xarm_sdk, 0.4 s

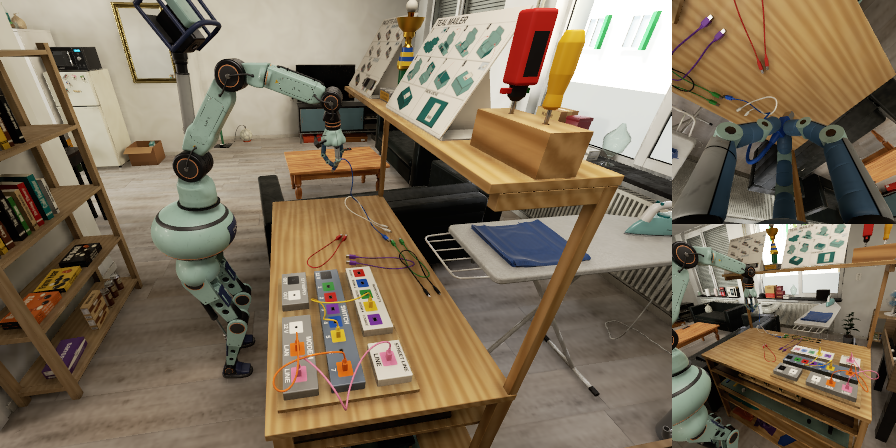R 539 -57 1155, 5 13 -99, -19 97 12, 6, tips 0 -13 145, 6 5 143, -11 7 145. Base. Camera 354 -1261 1580, 14 86 -50, 99 -16 0
arm.set_servo_cartesian([538.8, -56.7, 1154.7, 173.3, 4.3, -169.5])
arm.set_gripper_position(37)
arm.move_thumb(0.0, -12.8, 144.9)
arm.move_index(5.9, 4.6, 143.3)
arm.move_middle(-10.8, 7.0, 145.0)
base.move(0.0, 0.0, 0.0)

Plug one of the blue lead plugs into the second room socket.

arm.set_servo_cartesian([531.2, -53.6, 1181.6, 156.1, 1.8, -193.1])
arm.set_gripper_position(0)
arm.move_thumb(-1.0, -2.8, 139.9)
arm.move_index(4.9, 3.6, 143.1)
arm.move_middle(0.2, -5.2, 136.1)
base.move(0.0, -0.2, 0.0)
